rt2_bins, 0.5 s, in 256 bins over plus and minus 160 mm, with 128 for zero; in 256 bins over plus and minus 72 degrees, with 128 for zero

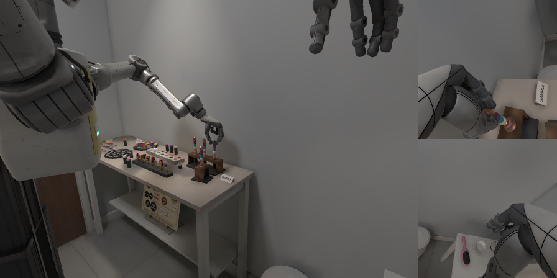R 501 -455 1337, 0 0 -100, 100 0 0, 104, tips 9 -10 133, 25 112 135, 7 113 135, -11 113 131. L 646 300 970, -1 0 -100, -93 37 1, 12, tips 16 -36 134, 25 -63 135, 7 -66 136, -11 -45 61. Base. Camera 169 -697 1298, 39 88 -27, 91 -42 -2

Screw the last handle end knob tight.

0 128 128 128 128 128 128 0 128 128 128 128 128 128 128 128 128 128 128 128 129 128 128 128 128 230 203 127 131 128 128 124 128 128 124 128 128 128 128 128 128 128
